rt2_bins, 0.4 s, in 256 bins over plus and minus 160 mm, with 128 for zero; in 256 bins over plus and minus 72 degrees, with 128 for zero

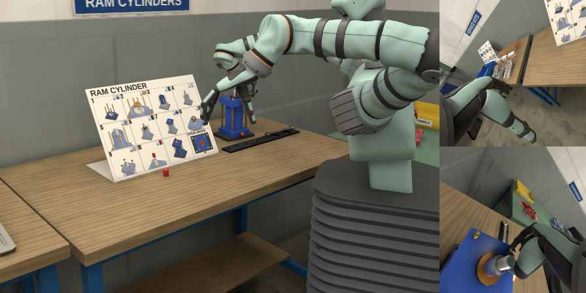R 533 -375 155, 0 0 -100, -83 -56 0, 3, tips 14 27 90, 15 49 91, 5 37 55. L 328 436 308, 0 0 -100, -94 -35 0, 81, tips 13 10 103, 18 -89 104, 3 -90 105. Base. Camera 25 1327 576, 32 -89 -33, -94 -35 1

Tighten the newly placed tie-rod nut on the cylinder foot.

0 128 128 128 128 128 128 254 128 130 128 128 126 127 128 129 127 128 128 128 128 128 128 0 128 128 128 128 128 128 128 128 128 128 128 128
